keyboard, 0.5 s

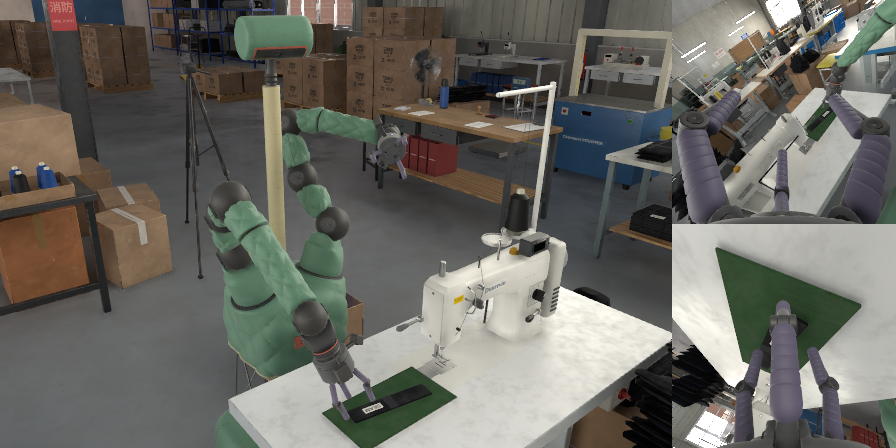R 43 872 1070, 42 91 -3, -91 42 8, 70. L 166 423 1557, -2 7 -100, -100 2 2, 102. Camera 913, 0 37 93, 100 0 0

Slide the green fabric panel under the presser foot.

R> a2 f18 e3
